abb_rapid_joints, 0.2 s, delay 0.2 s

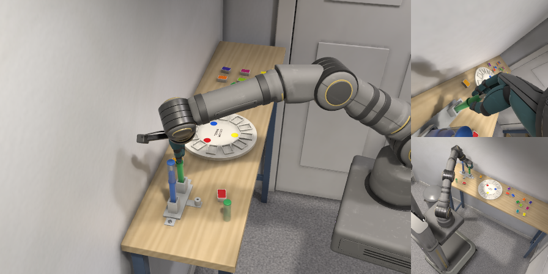R joints -26 47 9 57 -43 87 109, 560 177 126, 0 0 -100, 36 -93 0, 10, tips 12 28 105, 21 51 106, 6 50 105. Torso joints 519. Base. Camera 165 925 837, 31 -72 -61, -92 -39 -1
MoveAbsJ [-26.1,47.3,9.3,56.6,-43.1,86.9,108.6], vmax, fine, tool0;
g_MoveTo 9.6;
Set_thumb [11.9,28.1,104.6];
Set_index [20.9,50.5,105.8];
Set_middle [6.2,50.0,105.0];
Set_torso [519.1];
Set_base [0.0,0.0,0.0];

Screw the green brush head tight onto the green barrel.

MoveAbsJ [-11.6,26.1,17.5,91.4,-47.2,42.7,69.1], vmax, fine, tool0;
g_MoveTo 15.0;
Set_thumb [11.9,26.1,104.6];
Set_index [20.7,54.1,105.8];
Set_middle [6.2,52.6,105.0];
Set_base [0.0,-0.1,0.0];
